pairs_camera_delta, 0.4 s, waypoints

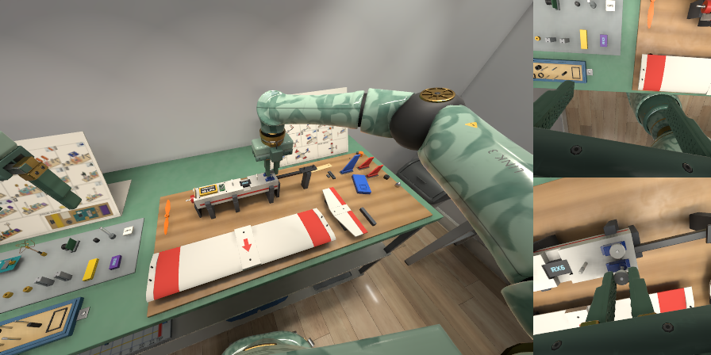R 17 -21 582, 1 69 72, 95 -23 21, 16. L -379 44 284, 0 69 72, 99 -10 10, 110. Base. Head -8 46. Camera 565, 0 -69 -72

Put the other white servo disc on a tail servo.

R: position x=+1 y=+11 z=+14 rotation rx=+0.0 ry=-0.4 rz=+0.3 grip=-16 | L: position x=+0 y=+0 z=+0 | base forward=+0 left=+0 turn_left=+0.0
